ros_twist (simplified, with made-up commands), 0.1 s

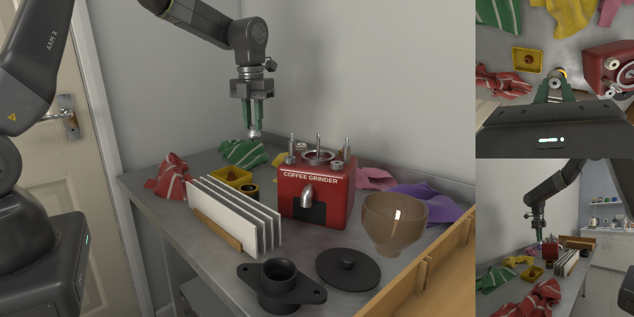R 612 151 200, 0 0 -100, 52 -86 0, 23. Base. Camera 306 -564 396, 31 88 -35, 93 -36 -7

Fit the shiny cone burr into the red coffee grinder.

twist: {linear: {x: 0.092, y: -0.188, z: 0.094}, angular: {x: 0.02, y: 0.02, z: 0.62}}
gripper: {position: 0.013}
cmd_vel: {linear: {x: 0.000, y: 0.000}, angular: {z: 0.00}}
